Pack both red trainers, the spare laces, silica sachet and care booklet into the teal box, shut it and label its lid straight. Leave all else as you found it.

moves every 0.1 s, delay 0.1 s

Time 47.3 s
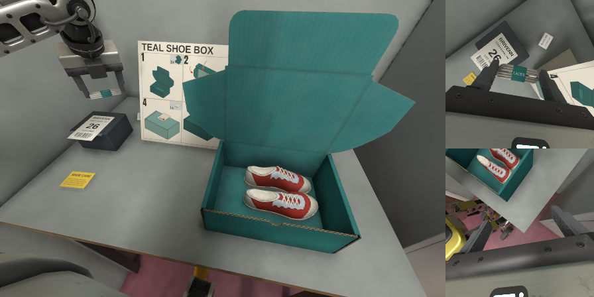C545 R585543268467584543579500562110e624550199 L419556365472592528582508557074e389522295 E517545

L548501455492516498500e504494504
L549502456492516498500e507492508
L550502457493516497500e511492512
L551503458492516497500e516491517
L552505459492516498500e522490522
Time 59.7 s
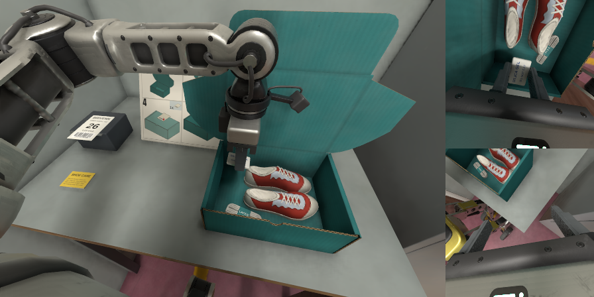C545 R585543268467584543579500562110e624550199 L510573314500600500483500401033e439521324 E517545

L500544500
L500539500
L501530500
L500520500500501500512
L500510500
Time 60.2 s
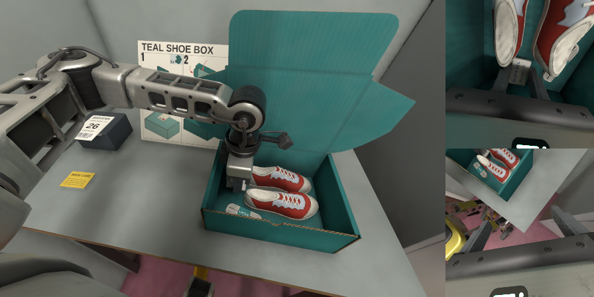C545 R585543268467584543579500562110e624550199 L510594314500600500483500401033e439532325 E517545

L500507500
hold
hold
hold
hold
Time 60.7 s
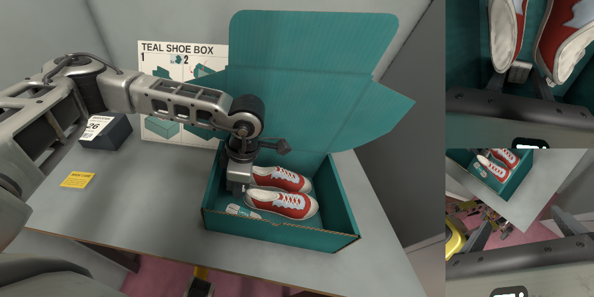C545 R585543268467584543579500562110e624550199 L510597314500600500482500402045e440533325 E517545

L500486500e500489501
L500472500
L500461500
R500500500 L499456498500499500500
L496455490501497499500
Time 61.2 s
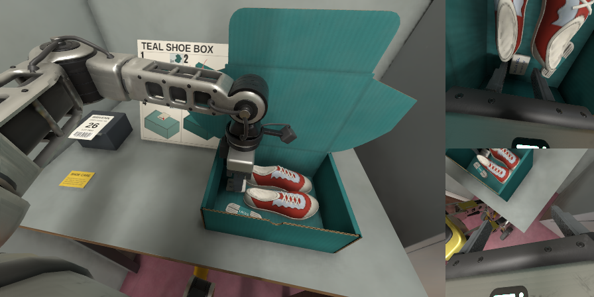C545 R585543268467584543579500562110e624549199 L510588314500600500482500402045e439527325 E517545

L491457481501494498500
L478459483502489497500
L467463490503485496540
L467472499503486496540
L475481505502491497537
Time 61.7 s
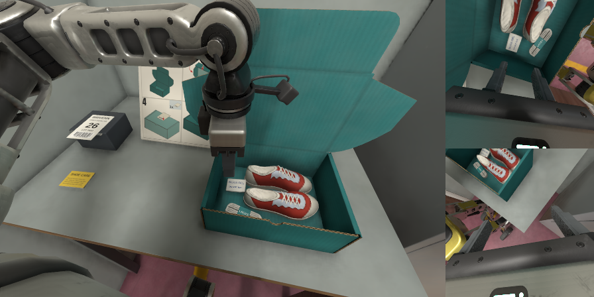C545 R585543268467584543579500562110e624549199 L502563308505600504497505400059e429516322 E517545

L487490505501495499500
hold
hold
hold
hold
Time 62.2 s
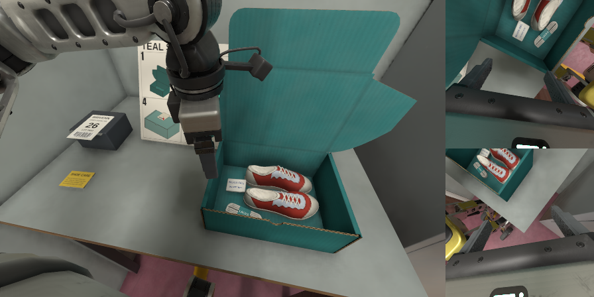C545 R585543268467584543579500562110e624549199 L495558309507600507507507400096e421514319 E517545

hold
B497500503
B488500511
B476500522
B464499534
R499499499 L498499499 B453498545
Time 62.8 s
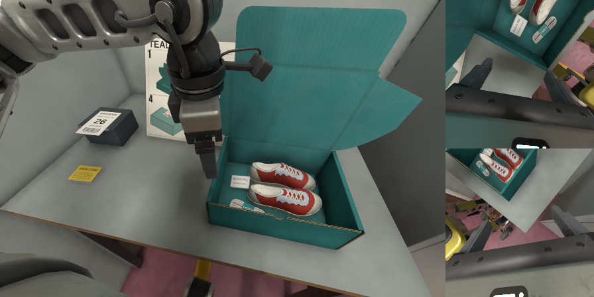C545 R585543267467584543579500562110e624549199 L495558309507600507507506400096e421514318 E517545

B445497553
B439497559
R500500500 B436496562
B435496563
B437496561
